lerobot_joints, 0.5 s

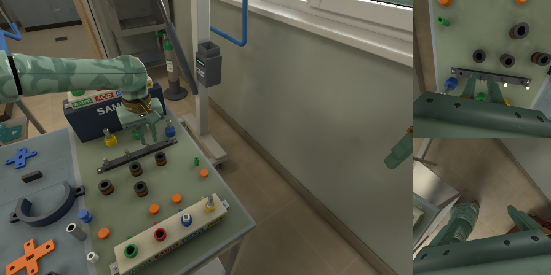R joints 99 74 -75 115 145 -131 90, 405 -369 1079, 0 0 -100, -1 -100 0, 110. L joints 105 33 -114 79 126 -85 99, 560 219 934, -1 -1 -100, -52 85 0, 24. Torso joints 326. Base. Head 5 45. Camera 152 7 1364, 70 6 -71, 9 -100 0
{"right_j1.pos": 98.5, "right_j2.pos": 74.2, "right_j3.pos": -75.4, "right_j4.pos": 115.3, "right_j5.pos": 144.8, "right_j6.pos": -131.1, "right_j7.pos": 90.1, "right_grip.pos": 100, "left_j1.pos": 104.9, "left_j2.pos": 32.8, "left_j3.pos": -114.3, "left_j4.pos": 79.3, "left_j5.pos": 125.6, "left_j6.pos": -84.9, "left_j7.pos": 99.1, "left_grip.pos": 22, "t1.pos": 325.7, "forward.pos": 0.0, "left.pos": 0.0, "turn_left.pos": 0.0, "pan.pos": 5.0, "tilt.pos": 45.0}

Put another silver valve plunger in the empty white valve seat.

{"right_j1.pos": 98.5, "right_j2.pos": 74.2, "right_j3.pos": -75.4, "right_j4.pos": 115.3, "right_j5.pos": 144.8, "right_j6.pos": -131.1, "right_j7.pos": 90.1, "right_grip.pos": 100, "left_j1.pos": 101.5, "left_j2.pos": 31.8, "left_j3.pos": -114.0, "left_j4.pos": 72.2, "left_j5.pos": 124.5, "left_j6.pos": -83.4, "left_j7.pos": 97.3, "left_grip.pos": 22, "t1.pos": 325.8, "forward.pos": -0.1, "left.pos": 0.0, "turn_left.pos": 0.0, "pan.pos": 4.9, "tilt.pos": 45.0}
